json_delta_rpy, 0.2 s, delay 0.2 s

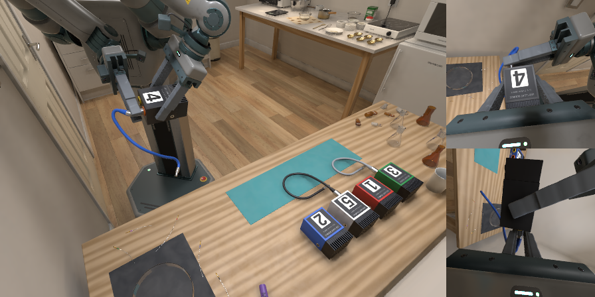R 464 282 350, 65 61 -45, 27 37 89, 17. L 407 310 347, 21 -60 -77, -72 -63 29, 75. Camera 889 624 672, -72 -20 -67, -24 97 -4

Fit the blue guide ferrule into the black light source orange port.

{"right": {"position": {"x": -0.4, "y": 0.4, "z": -0.3}, "grip": 0.00}, "left": {"grip": 0.51}}
